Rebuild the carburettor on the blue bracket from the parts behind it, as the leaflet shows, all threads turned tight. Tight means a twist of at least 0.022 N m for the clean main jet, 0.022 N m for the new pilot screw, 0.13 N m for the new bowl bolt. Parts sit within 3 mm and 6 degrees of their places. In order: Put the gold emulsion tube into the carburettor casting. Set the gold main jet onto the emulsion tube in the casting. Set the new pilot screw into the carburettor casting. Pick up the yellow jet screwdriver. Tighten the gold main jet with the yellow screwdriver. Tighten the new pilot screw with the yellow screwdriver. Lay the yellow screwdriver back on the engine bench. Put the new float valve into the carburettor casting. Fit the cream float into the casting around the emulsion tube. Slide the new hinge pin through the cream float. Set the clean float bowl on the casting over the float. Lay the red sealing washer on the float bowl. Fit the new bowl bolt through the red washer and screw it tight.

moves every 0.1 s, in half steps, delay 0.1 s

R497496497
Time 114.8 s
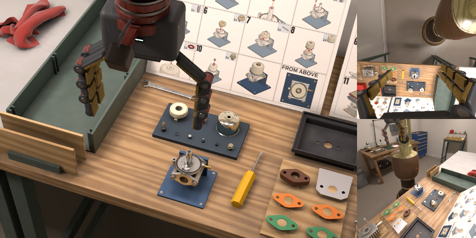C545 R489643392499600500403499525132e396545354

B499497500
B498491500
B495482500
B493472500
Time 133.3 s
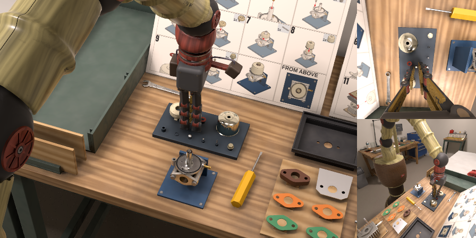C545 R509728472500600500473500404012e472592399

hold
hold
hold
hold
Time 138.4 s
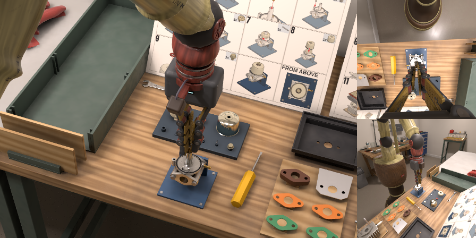C545 R507706436499600500407500536004e465566371

hold
R497496497
hold
R498498499
R498500499
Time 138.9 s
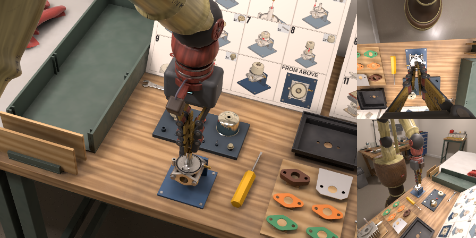C545 R507706436500600500407500536004e464566370

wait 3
R498496499500500500510
R498496499500500500506
hold
hold
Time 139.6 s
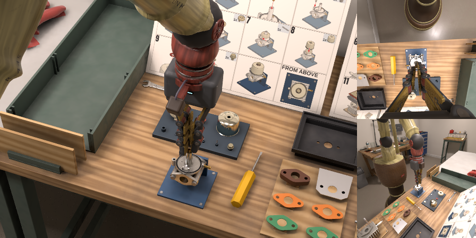C545 R507706436500600500407500536004e465566371

hold
hold
R500498497
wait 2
R498496499
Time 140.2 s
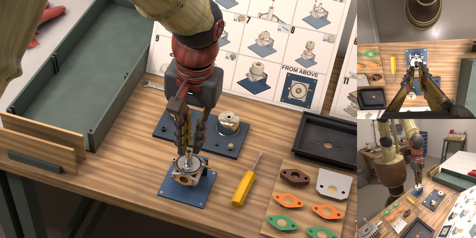C545 R507706436500600500407500536012e465566371

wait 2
R500486513501492498503
R499480530501484498503
R498496553500472500503
R500526567499464502503
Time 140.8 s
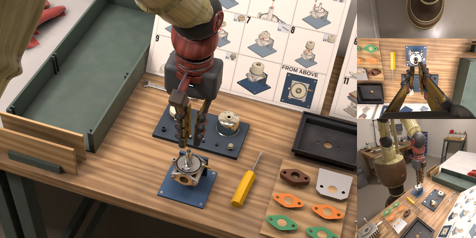C545 R507704440500600500404500529012e464566371

R502550577500460500500
R501556578501460498500
R499556574501460498500
R498552568501462498500
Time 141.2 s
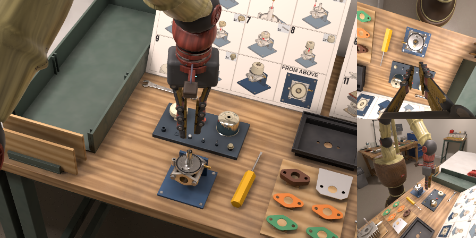C545 R507714456500600499400500501015e468576384

R499550548503474500500
R500542528503484500500
R501524508
R499506502
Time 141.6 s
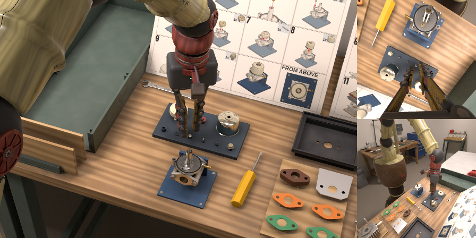C545 R507724465500600499401500484015e470586394

hold
hold
hold
hold
hold
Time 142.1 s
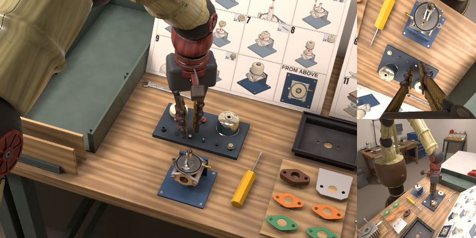C545 R507725465500600500401500484015e471587394

R500496497
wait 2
R500504497
R500510497
R500514497
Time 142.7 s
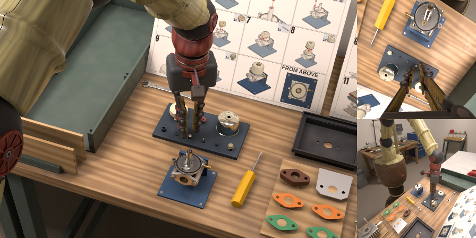C545 R507725465500600500401500484015e471587394

R498510499
hold
R498500499
hold
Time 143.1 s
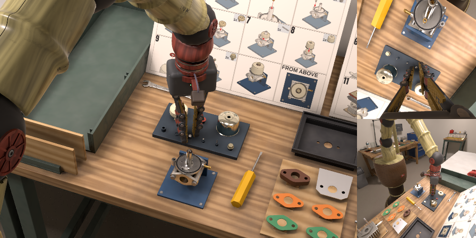C545 R507728465500600500401500484015e471588395

hold
R500496497500500500485
hold
hold
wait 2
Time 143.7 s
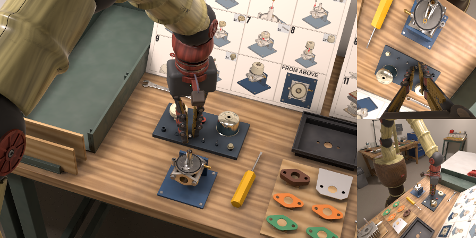C545 R507728465500600500401500484010e471588395

hold
hold
hold
hold
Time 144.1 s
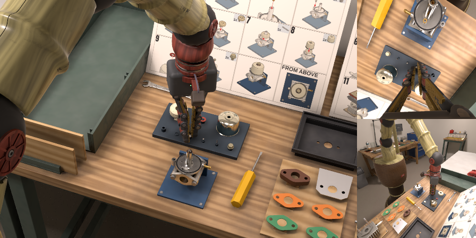C545 R507728465500600500401500484006e471588395

hold
R497474495500498500500
R493450484500494500500
R479434460500488500500
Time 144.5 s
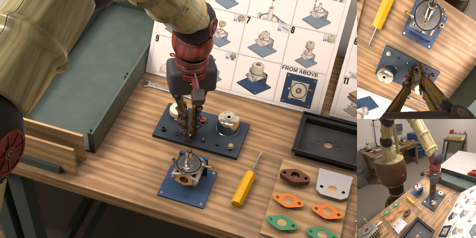C545 R507726465500600500401500483006e471588394

R468434435500480500500
R460438419500474500500
R462446417497474500500
R468468422497478500500
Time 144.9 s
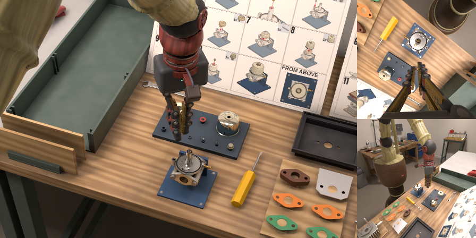C545 R501713452501600501405501469006e465575383

R478490435497482500500
R492510450499488502500
R503516464
R506512479
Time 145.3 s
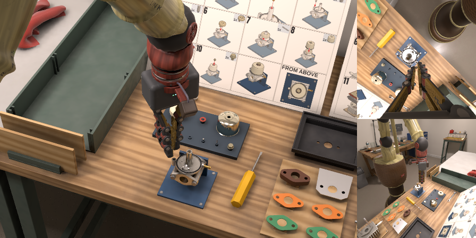C545 R497712440500600501409500459006e462568374

hold
hold
hold
hold
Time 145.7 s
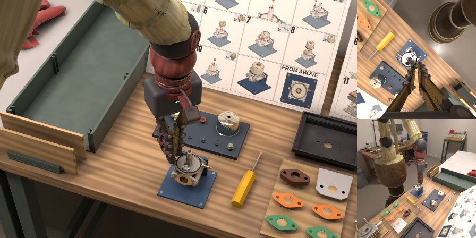C545 R498713438500600500409500459006e462568374

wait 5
R500500497
R501504496
R501506496
R500504497
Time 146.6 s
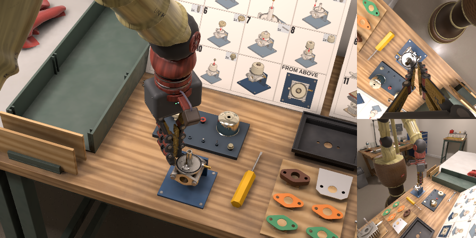C545 R498714438500600500409500459006e463569374

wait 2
R498500499
R497500500
R499498502
R501498498
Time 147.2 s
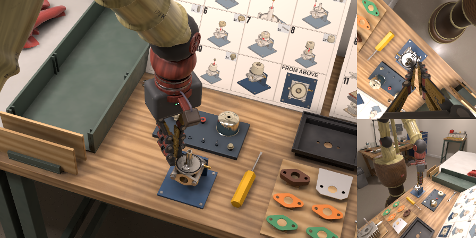C545 R498714438500600500409500459006e463569375

R501496498500500500500
R501496496
hold
R498496496
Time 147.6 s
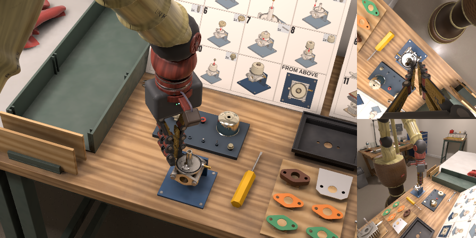C545 R498715438500600500409500459006e463569375

hold
R497498497
hold
R497498500
R498498499
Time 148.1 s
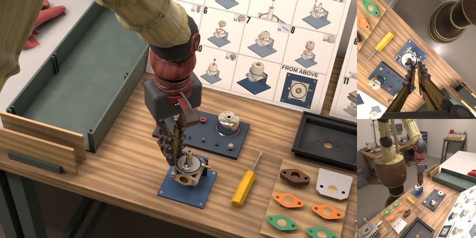C545 R498715438500600500409500459006e463569374

hold
hold
R500498497500500500510
R500498497500500500506
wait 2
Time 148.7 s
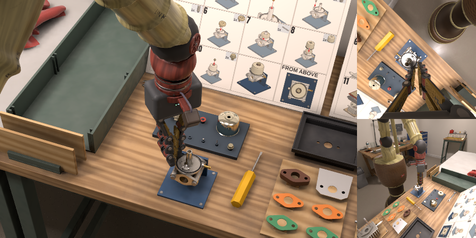C545 R498715438500600500409500459006e463569375

hold
hold
hold
hold
hold
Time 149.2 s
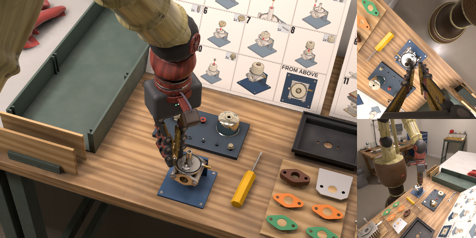C545 R498715438500600500409500459012e463569375

R495474503500500500519
R491452508
R492446509
R496458502500502500500
R506464499503506500500
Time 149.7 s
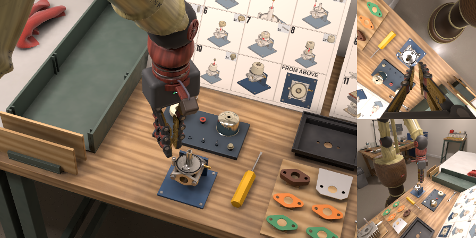C545 R497708439500600500409500459012e461566372

R518466497504512501500
R549474491513532500500
R579484485520554501500
R599498480523564501500
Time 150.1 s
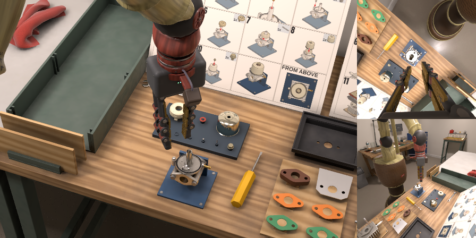C545 R501702439500600504405502469031e461564368

R599512483524564499500
R591536484523562498500
R582556484520558498500
R573566487520552498500e553536517
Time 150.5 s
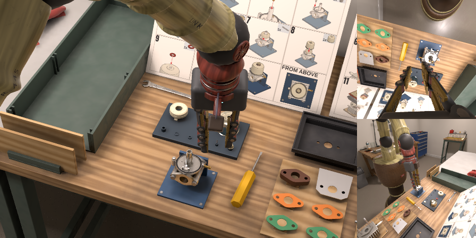C545 R521705436505598519401503514031e468565364

R564562488517544498500e549536519
R543552491513530497500e537534518
R519542495505514497500e525530517
R503522497503504497500e513518516
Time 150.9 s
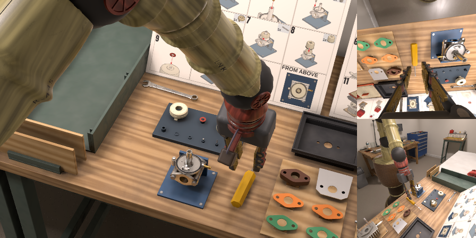C545 R535718434512596527410499544031e478572366

hold
R497498497
hold
hold
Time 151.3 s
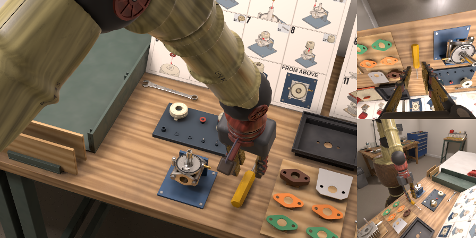C545 R535721434514595528411500545031e479574367

hold
hold
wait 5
R498510499500498500500
R498524499500496500500
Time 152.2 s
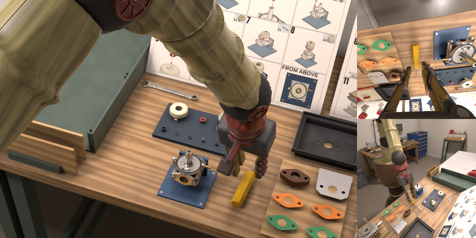C545 R535721434514595528411500545031e479574368

R498528499
R500522500
R498518499
R497516497
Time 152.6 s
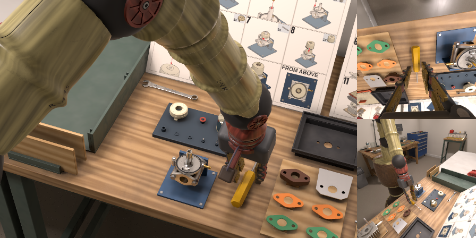C545 R536727434513595528410500544031e481577369

R497508497
hold
hold
hold
